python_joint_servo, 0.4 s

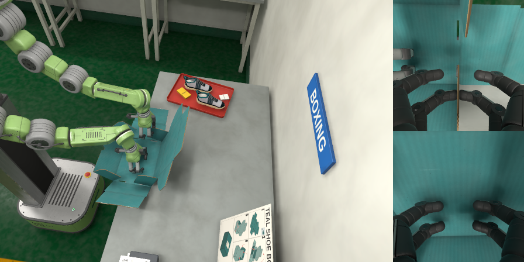R joints -20 28 12 44 20 -85 -45, 614 -22 805, 22 1 -98, 0 100 1, 43, tips 18 -29 131, 18 29 130, -18 30 131, -18 -30 131. L joints -7 23 26 43 33 -106 -49, 625 132 872, 10 0 -100, 0 100 0, 44, tips 18 30 131, 18 -30 131, -18 -7 130, -18 7 130. Torso joints 791. Base. Camera 892 -656 2014, -2 59 -80, 99 13 7
right.servo_j([-0.348, 0.482, 0.209, 0.760, 0.355, -1.476, -0.783])
right.gripper.move(0.043)
right.move_thumb(0.018, -0.029, 0.131)
right.move_index(0.018, 0.029, 0.130)
right.move_middle(-0.018, 0.030, 0.131)
right.move_ring(-0.018, -0.030, 0.131)
left.servo_j([-0.125, 0.410, 0.462, 0.747, 0.569, -1.842, -0.861])
left.gripper.move(0.044)
left.move_thumb(0.018, 0.030, 0.131)
left.move_index(0.018, -0.030, 0.131)
left.move_middle(-0.018, -0.007, 0.130)
left.move_ring(-0.018, 0.007, 0.130)
torso.move(0.791)
base.move(0.000, 0.000, 0.000)

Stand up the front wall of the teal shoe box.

right.servo_j([-0.355, 0.455, 0.213, 0.778, 0.339, -1.465, -0.778])
right.gripper.move(0.057)
right.move_thumb(0.018, -0.033, 0.134)
right.move_index(0.018, 0.040, 0.136)
left.servo_j([-0.123, 0.426, 0.452, 0.694, 0.605, -1.894, -0.838])
left.gripper.move(0.045)
left.move_index(0.018, -0.030, 0.130)
left.move_middle(-0.018, 0.003, 0.124)
left.move_ring(-0.018, -0.003, 0.125)
torso.move(0.790)
